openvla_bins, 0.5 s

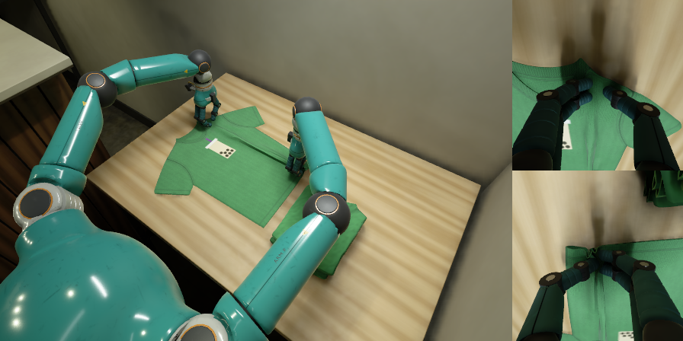R 133 -7 978, 1 62 78, -59 64 -50, 0, tips 0 -6 140, 12 8 143, -12 8 143. L -167 -183 1124, 2 62 79, 60 -64 49, 14, tips 0 16 145, 12 -15 146, -12 -15 146. Base. Camera 1578, -2 -62 -78

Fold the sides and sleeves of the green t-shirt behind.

128 128 128 128 128 128 0 128 121 133 128 134 132 128 134 132 128 128 128 128 128 128 0 128 111 120 128 142 123 128 141 123 128 128 128
